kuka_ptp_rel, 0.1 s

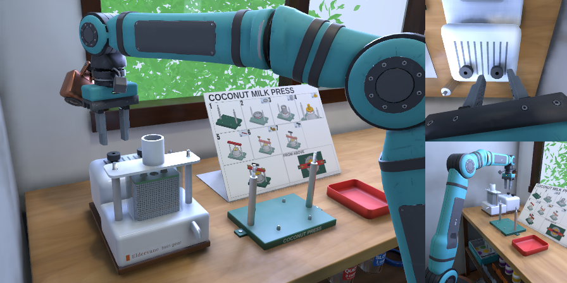R joints -31 15 75 0 90 16, 709 381 1017, 0 0 -100, -24 97 0, 42. Camera -53 550 1265, 83 -46 -32, -48 -88 2

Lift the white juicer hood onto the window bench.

PTP_REL {A1 -0.64, A2 -2.11, A3 1.33, A4 0.00, A5 0.87, A6 2.55}
